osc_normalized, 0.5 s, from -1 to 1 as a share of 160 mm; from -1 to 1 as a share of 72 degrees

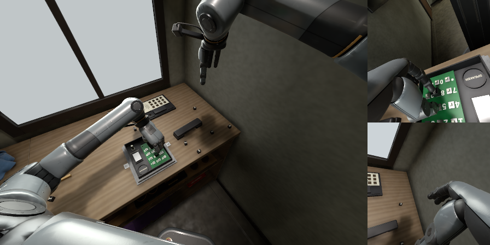R 604 36 381, 0 0 -100, 100 0 0, 96, tips 17 -13 122, 29 106 123, 6 107 125, -18 107 121. L 445 217 60, 0 0 -100, 42 91 0, 9, tips 17 -28 124, 25 -64 124, 6 -44 75, -13 -40 66. Base. Head 11 48. Camera 125 15 641, 65 13 -75, 20 -98 0

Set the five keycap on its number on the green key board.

[0.000, 0.000, 0.000, 0.000, 0.000, 0.000, -1.00, 0.000, 0.000, 0.000, 0.000, 0.000, 0.000, 0.000, 0.000, 0.000, 0.000, 0.000, 0.000, 0.121, -0.405, 0.193, -0.001, 0.000, 0.384, 0.70, 0.000, 0.000, 0.000, -0.001, 0.011, 0.000, 0.000, 0.000, 0.000, 0.000, 0.000, 0.000, 0.000, 0.000, 0.000, 0.000, 0.000]
